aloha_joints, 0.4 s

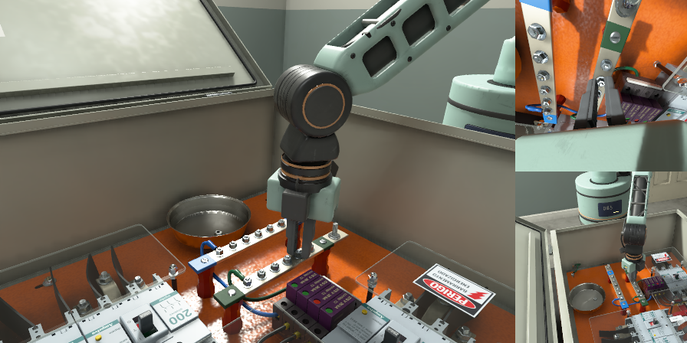R joints -11 75 -33 64 41 52 127, 718 -59 690, -1 0 -100, -45 89 0, 10. Torso joints 92. Camera 1042 218 1005, -61 -69 -39, -76 65 2
[-0.196, 1.313, -0.568, 1.111, 0.718, 0.911, 2.215, 0.12, 0.092]

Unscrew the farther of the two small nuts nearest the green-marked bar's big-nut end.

[-0.118, 1.268, -0.394, 1.118, 0.502, 0.848, 1.381, 0.08, 0.092]
